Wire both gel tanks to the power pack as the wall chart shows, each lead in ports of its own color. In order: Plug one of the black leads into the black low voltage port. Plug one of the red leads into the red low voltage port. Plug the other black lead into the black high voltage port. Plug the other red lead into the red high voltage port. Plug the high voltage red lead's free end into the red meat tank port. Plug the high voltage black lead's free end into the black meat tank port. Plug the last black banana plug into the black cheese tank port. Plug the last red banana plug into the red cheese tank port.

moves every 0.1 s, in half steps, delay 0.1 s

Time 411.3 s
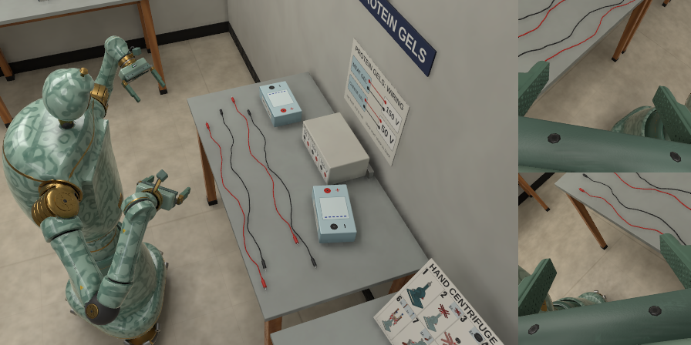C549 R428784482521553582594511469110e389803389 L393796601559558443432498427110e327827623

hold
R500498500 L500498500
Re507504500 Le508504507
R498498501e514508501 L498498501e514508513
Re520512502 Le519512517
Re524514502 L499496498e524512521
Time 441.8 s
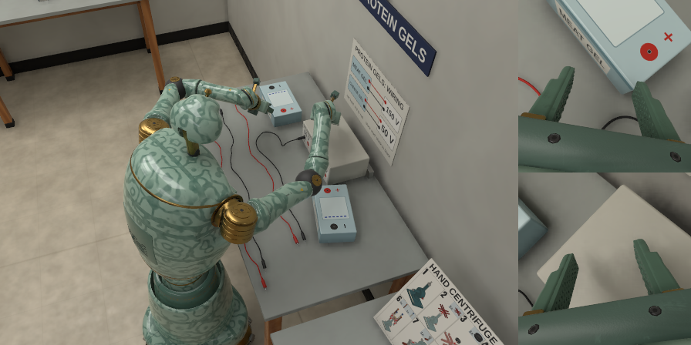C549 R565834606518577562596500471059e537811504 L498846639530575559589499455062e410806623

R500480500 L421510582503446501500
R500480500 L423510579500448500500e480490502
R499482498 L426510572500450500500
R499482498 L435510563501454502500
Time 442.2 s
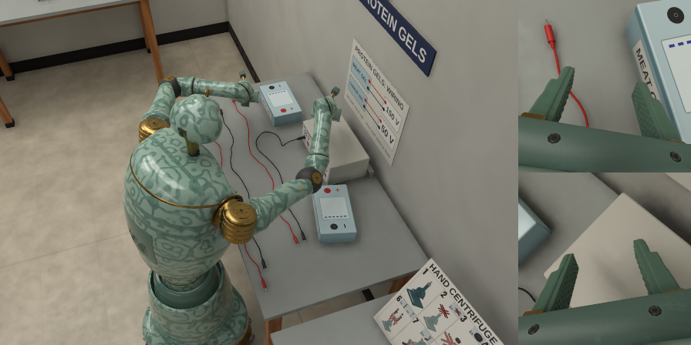C549 R565830606518577562596500471059e537808504 L481849656505575565600499494062e406805623

R500484500 L445520552501460502500
R500484500 L457528541502466499500
R499484498 L467532531503472501500
R499484498 L475530521501478502500
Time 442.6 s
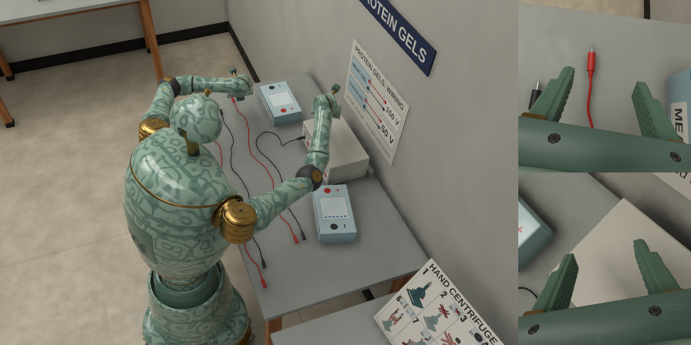C549 R565826606518577562596500471059e537806505 L470854667485575564597500523062e407807623

R499490498 L487518510500488500500
hold
hold
hold
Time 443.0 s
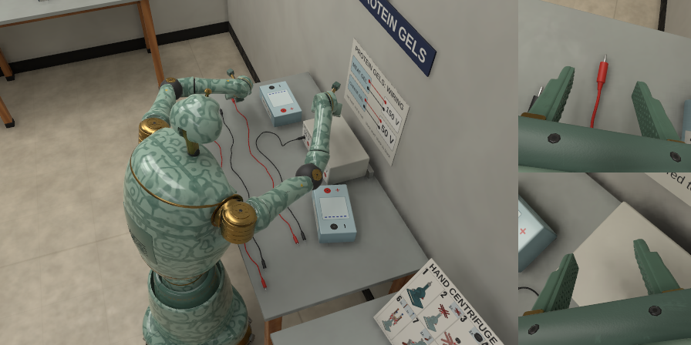C549 R565825606518577562596500471059e537805505 L468857669480575563595500530062e407808623

hold
hold
L498498497
L498496497
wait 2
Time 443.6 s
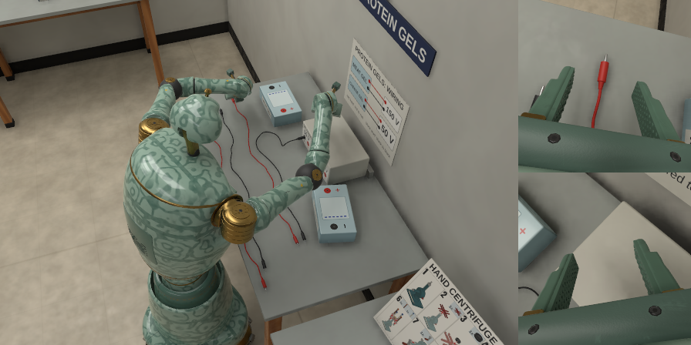C549 R565825606518577562596500471059e537806505 L468857669480575563595500530062e407808623

hold
L496518514500500500465
L493536527
L492544526
L493540520
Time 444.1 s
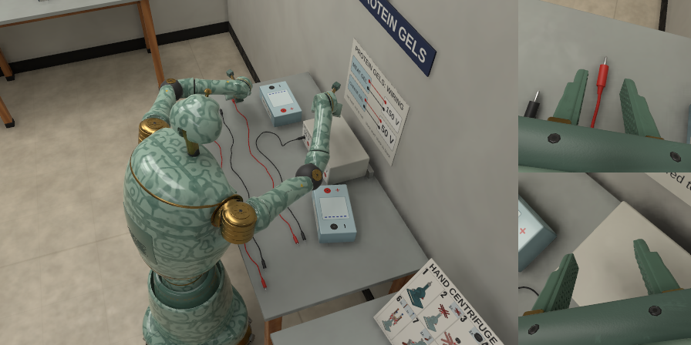C549 R565825606518577562596500471059e537806505 L467864674480575563595500530027e408810622

L495532512
L497526506
L499514503
hold
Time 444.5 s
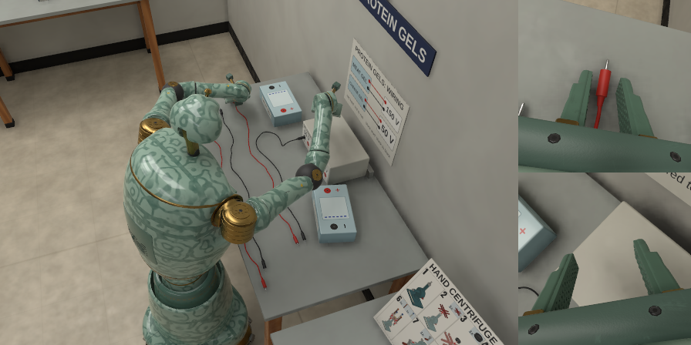C549 R565825605518577562596500471059e537806505 L466869676480575563595500530027e409813622

L498502501500502500500
hold
hold
L500502500500500500473
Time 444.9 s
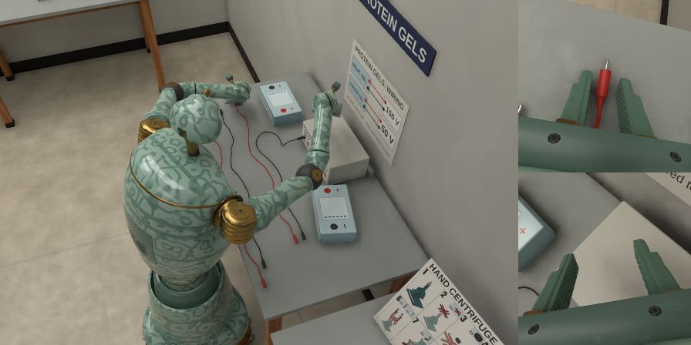C549 R565825605518577562596500471059e537806505 L466869676481575563596500529027e408813622

hold
L497502499
hold
L497498499
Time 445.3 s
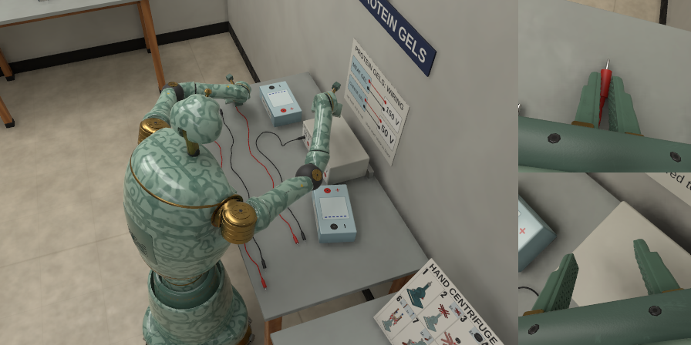C549 R565825605518577562596500471059e537806505 L466869676481575564596499529010e408813622

L499478498
L500450496500502500500
L506428483500508500500
L513418470500518500500e479464507
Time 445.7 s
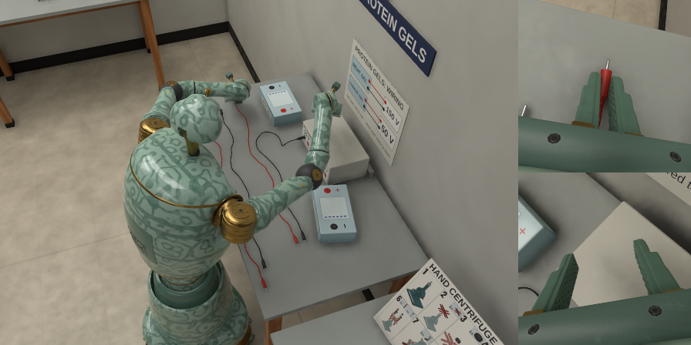C549 R565825606518577562596500471059e537806505 L467860674483575564596500526010e406809623

L522416453500530500500
L527420438500538500500
L529424430500540500500
L529428430498542501500
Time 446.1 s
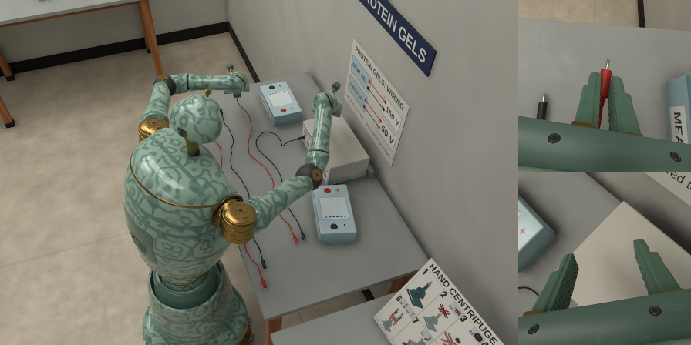C549 R565825606518577562596500471059e537806505 L472845664498575567600499504010e399802624

L528434433498540501500
L526438437500538500500
L523444443500534500500
L519454452500526500500
